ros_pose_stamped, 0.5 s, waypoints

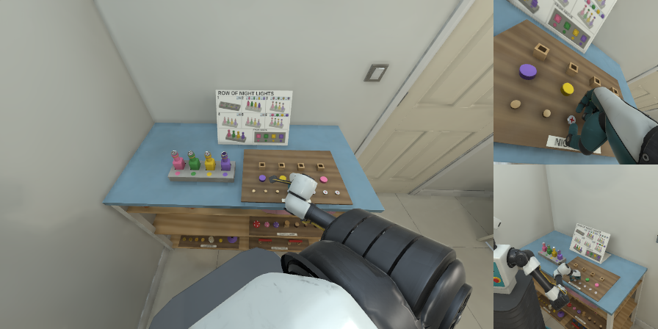R 299 -429 25, 0 1 -100, 67 -74 0, 12, tips 18 27 107, 17 66 108, 7 43 74, -10 40 66, -21 39 60. Base. Head -32 49. Camera 56 -46 680, 56 -34 -76, -52 -85 0
pose: {position: {x: 0.2988, y: -0.4294, z: 0.0249}, orientation: {x: -0.934, y: -0.359, z: -0.001, w: 0.003}}
gripper: {position: 0.0123}
thumb: {thumb_x: 0.0176, thumb_y: 0.0273, thumb_z: 0.1068}
index: {index_x: 0.0174, index_y: 0.0661, index_z: 0.1080}
middle: {middle_x: 0.0066, middle_y: 0.0431, middle_z: 0.0744}
ring: {ring_x: -0.0101, ring_y: 0.0399, ring_z: 0.0662}
little: {little_x: -0.0211, little_y: 0.0387, little_z: 0.0597}
base: {forward: 0.0000, left: 0.0000, turn_left: 0.000}
head: {pan: -0.551, tilt: 0.854}

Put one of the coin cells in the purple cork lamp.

pose: {position: {x: 0.2988, y: -0.4294, z: 0.0129}, orientation: {x: -0.934, y: -0.358, z: -0.001, w: 0.003}}
gripper: {position: 0.0124}
thumb: {thumb_x: 0.0177, thumb_y: 0.0270, thumb_z: 0.1072}
index: {index_x: 0.0178, index_y: 0.0661, index_z: 0.1080}
middle: {middle_x: 0.0066, middle_y: 0.0432, middle_z: 0.0741}
ring: {ring_x: -0.0102, ring_y: 0.0398, ring_z: 0.0662}
little: {little_x: -0.0207, little_y: 0.0387, little_z: 0.0597}
base: {forward: 0.0000, left: 0.0000, turn_left: -0.001}
head: {pan: -0.547, tilt: 0.854}
